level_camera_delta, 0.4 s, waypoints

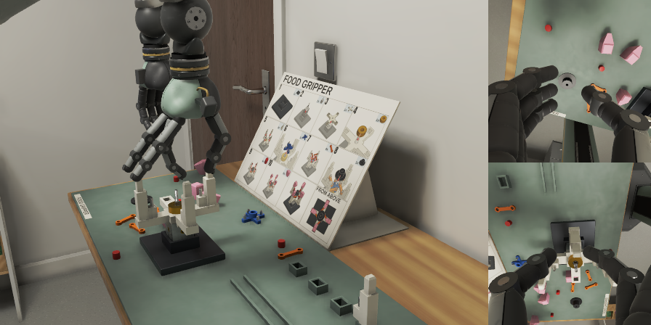R -89 279 812, -1 100 0, -89 -1 -45, 31, tips 0 -25 145, 23 103 129, 0 24 147, -23 102 129. L -198 300 1181, 0 100 1, 66 1 -75, 28, tips 0 24 145, 23 -22 146, 0 -22 146, -23 -21 146. Base. Camera 479, -1 32 95, 100 4 0

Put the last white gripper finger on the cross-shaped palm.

R619534409499502498501t500499500i500499499m500501500r500500500 L501500499500500500501t500500500i500500500m500500500r500500500 B500500500
